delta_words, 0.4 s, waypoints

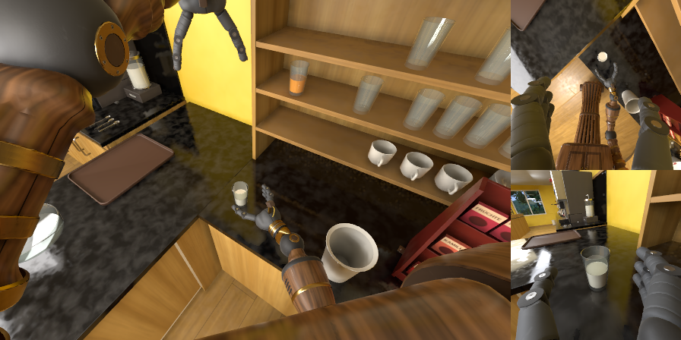R -16 683 488, -56 10 82, 82 -1 57, 119, tips 0 -70 145, 23 68 147, 0 67 147, -23 67 147. L -103 183 528, 0 100 0, 98 0 20, 126, tips 0 76 145, 23 -74 147, 0 -74 147, -23 -74 147. Camera 795, 0 73 69, 100 0 0

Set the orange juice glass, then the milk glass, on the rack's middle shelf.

R left 19 down 30 away 25 tipnear 1 close 27t500513500i500483500m500483500r500483500 L right 0
